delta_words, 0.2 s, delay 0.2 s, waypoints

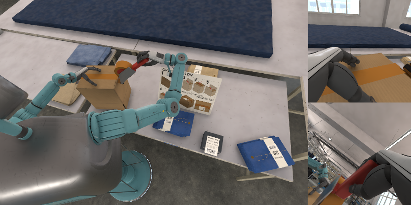R -144 620 616, -89 45 9, -45 -89 4, 17, tips 16 29 125, 23 60 125, 4 61 125. L -474 771 659, 71 70 -1, -10 8 -99, 96, tips 17 12 123, 21 -106 124, 4 -108 126. Base. Camera 1850, -9 87 49, 99 11 0

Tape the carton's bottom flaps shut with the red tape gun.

R left 1 down 10 away 13 tipleft 1 close 14t505536485i498482493m500491496 L left 1 down 11 near 1 cw 1 close 8t492496500i500500500m498502500 B500500500
